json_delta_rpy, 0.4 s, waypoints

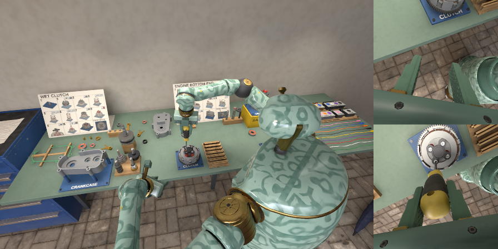R 486 34 258, 1 0 -100, -77 -64 -1, 32. L 403 274 175, 23 -63 -74, -94 -34 0, 42. Base. Camera 34 467 865, 54 -52 -67, -70 -71 -1

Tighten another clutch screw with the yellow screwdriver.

{"right": {"position": {"x": 2.1, "y": 0.3, "z": -2.6}, "rotation": {"roll": 0.7, "pitch": 0.3, "yaw": -54.3}, "grip": 0.20}, "left": {"position": {"x": 0.4, "y": -0.1, "z": 0.0}}, "base": {"forward": -0.1, "left": -0.1, "turn_left": 0.0}}
